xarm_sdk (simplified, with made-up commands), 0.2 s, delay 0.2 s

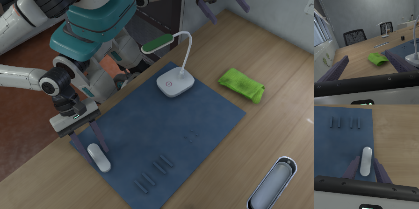R 310 -503 35, 44 -23 -87, -45 -89 0, 48. L 507 156 158, 75 -65 -7, -66 -75 -8, 128. Base. Camera 625 -724 802, -24 50 -83, 90 43 0
right.set_servo_cartesian([310.0, -503.0, 35.4, 179.8, -29.9, -26.6])
right.set_gripper_position(320)
left.set_servo_cartesian([506.9, 156.3, 157.9, -132.8, -83.8, -88.3])
left.set_gripper_position(850)
base.move(0.0, 0.0, 0.0)

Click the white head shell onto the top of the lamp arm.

right.set_servo_cartesian([316.7, -506.1, 24.6, 179.9, -30.1, -26.6])
left.set_servo_cartesian([507.1, 156.3, 157.6, -132.8, -83.8, -88.3])
